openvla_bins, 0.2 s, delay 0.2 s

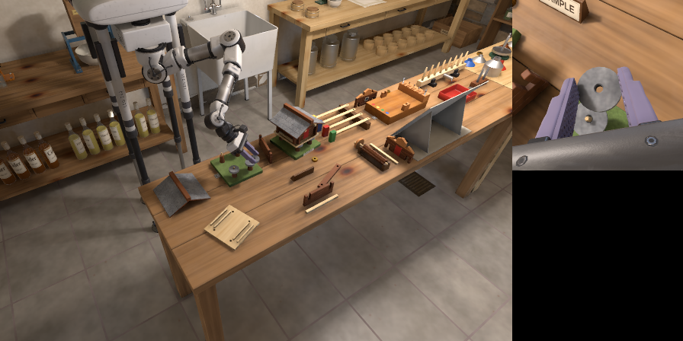R -9 -57 1416, 69 62 37, -22 67 -71, 39. Base. Camera 1873, 0 -72 -69

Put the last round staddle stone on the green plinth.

96 121 137 130 108 109 73 128 128 128
